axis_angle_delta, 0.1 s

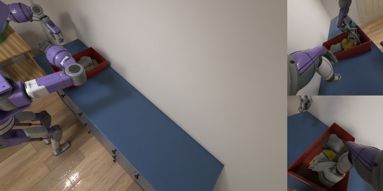R 432 38 139, -18 0 -98, 98 -1 -18, 5, tips 15 27 125, 22 47 125, 7 47 125, -10 43 56. L 523 282 174, 0 0 -100, -31 95 0, 40, tips 15 -19 124, 24 -75 125, 6 -75 125, -10 -40 66. Base. Camera 175 -805 1000, 49 26 -83, 66 -73 16

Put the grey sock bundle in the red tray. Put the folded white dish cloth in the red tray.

right position: 0.9 0.0 -0.2; rotation: 0.12 0.99 0.00 1.0; gripper: 0.0; thumb: 0.3 2.8 -0.9; index: -0.2 -1.2 -0.5; middle: -0.2 -1.0 -0.6; ring: 0.0 -0.1 0.1
left position: 0.0 0.0 0.0; gripper: 4.0; thumb: 0.0 0.0 0.0; index: 0.0 -0.1 0.0; middle: 0.0 0.0 0.0; ring: 0.0 0.0 0.0
base: 0.0 0.0 0.0
